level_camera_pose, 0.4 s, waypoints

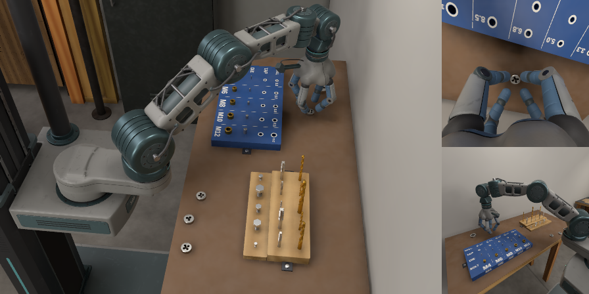R 237 938 1100, 0 100 0, 59 0 81, 35, tips 0 -27 157, 27 0 157, 0 27 157, -27 0 157. Base. Camera 980, -1 71 70, 100 2 0
R559734525500600500559500581035t500500500i500500500m500500500r500500500 B500500500

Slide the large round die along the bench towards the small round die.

R560741525500600500559500581035r499500500
